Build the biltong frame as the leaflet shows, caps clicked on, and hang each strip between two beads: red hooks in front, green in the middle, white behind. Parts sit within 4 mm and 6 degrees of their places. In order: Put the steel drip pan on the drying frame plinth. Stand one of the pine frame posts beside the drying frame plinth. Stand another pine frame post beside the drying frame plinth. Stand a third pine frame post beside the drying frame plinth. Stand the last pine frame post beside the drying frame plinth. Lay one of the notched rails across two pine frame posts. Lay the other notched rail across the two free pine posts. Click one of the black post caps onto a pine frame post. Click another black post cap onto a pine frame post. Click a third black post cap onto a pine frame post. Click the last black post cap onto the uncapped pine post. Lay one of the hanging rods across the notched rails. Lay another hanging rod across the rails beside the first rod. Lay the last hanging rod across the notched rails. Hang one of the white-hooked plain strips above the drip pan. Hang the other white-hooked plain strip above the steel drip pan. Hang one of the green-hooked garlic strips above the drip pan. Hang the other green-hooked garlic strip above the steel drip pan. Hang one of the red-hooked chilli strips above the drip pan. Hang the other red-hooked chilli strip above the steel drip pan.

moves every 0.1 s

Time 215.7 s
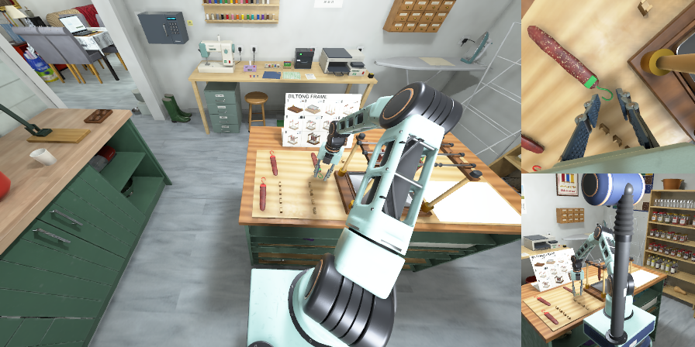C550 R577671393500600500587500451038e575545325

R500500501500500500485
hold
R500500500
hold
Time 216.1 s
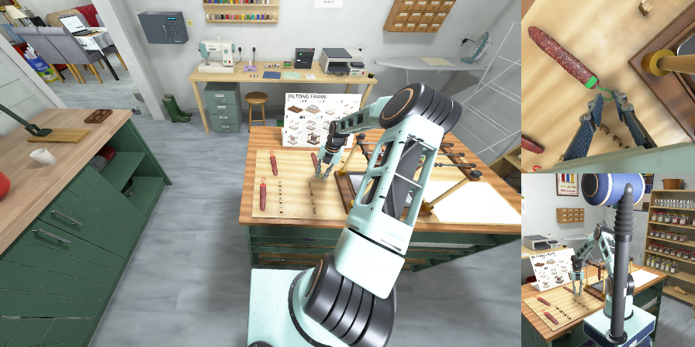C550 R577671393500600500587500451025e575545325

hold
hold
R500495500
R501489501e503495495
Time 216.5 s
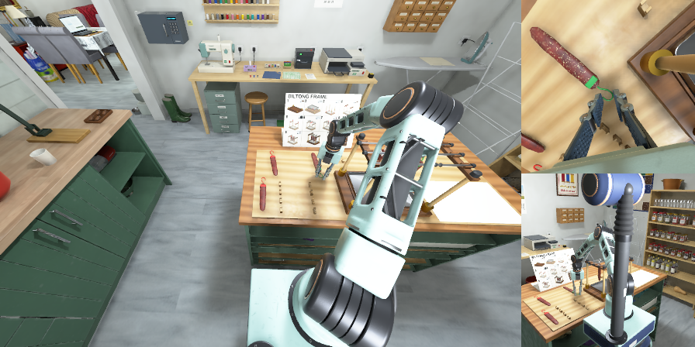C550 R577669393500600500587500451025e574545325

R502480503
R503472506
R505465510
R507462513
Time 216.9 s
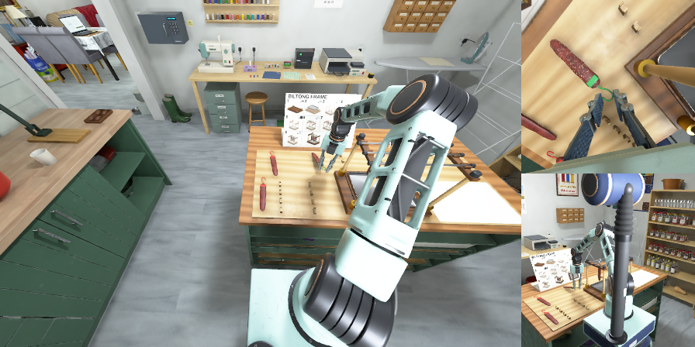C550 R579656396500600500587500451025e574540322

R510462517
R512465521
R514468525
R515471527500500500495
